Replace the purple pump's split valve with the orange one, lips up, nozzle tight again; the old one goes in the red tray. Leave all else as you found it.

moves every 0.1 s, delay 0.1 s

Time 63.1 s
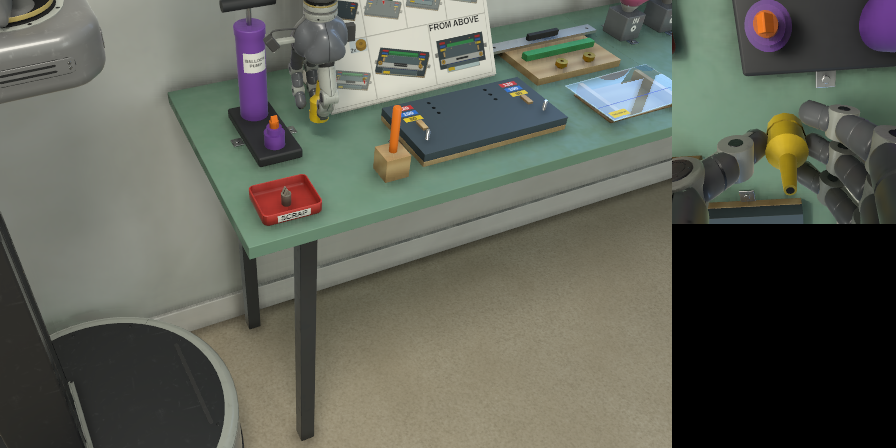C542 R497670535501600501465500594028t500475675i530521677m500527678r470522677e470517495

R489477494499462501500
R488491493500457500500
R487498493500455500500
R486499493500454501500
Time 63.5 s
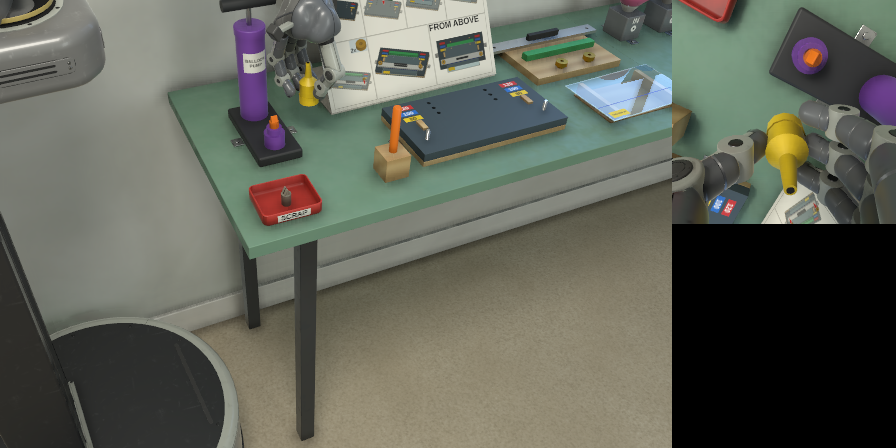C542 R492662532501600500418500558028t500475675i530521677m500527678r470522677e467509485

R486500492499455501500
R487500492500455500500
R487500493500455500500
R487500493500456500500
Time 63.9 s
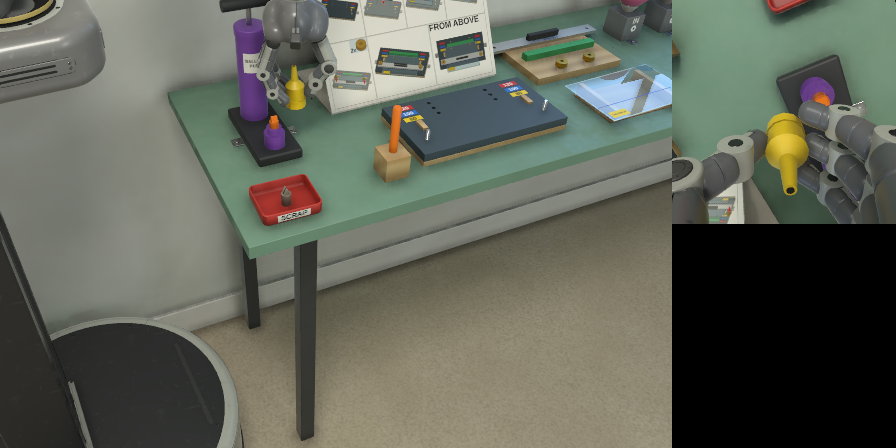C542 R486662529500600500400500491028t500475675i530521677m500527678r470522677e468509479

R487500493500455500500
R486500492500455500500
R487500493500458500500
R489499494500462500500
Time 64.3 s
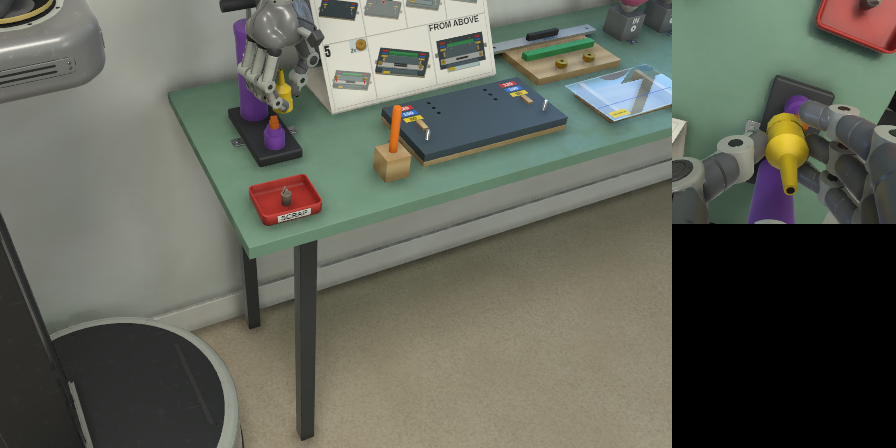C542 R480662526500600500429500430028t500475675i530521677m500527678r470522677e469509475

R491500495500471501500
R494500497500482501500
R497500499500491500500
hold
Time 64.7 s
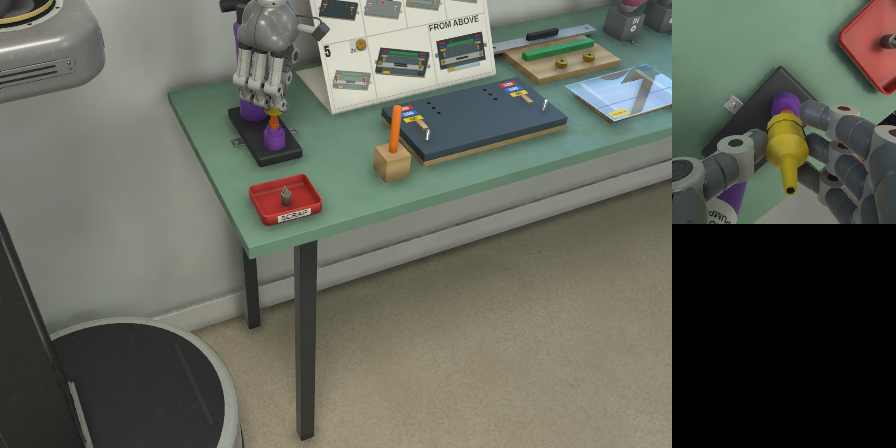C542 R477662524500600500461500408028t500475675i530521677m500527678r470522677e469509472

R500500500
hold
R501501499
R500509499
R500517499e509512506
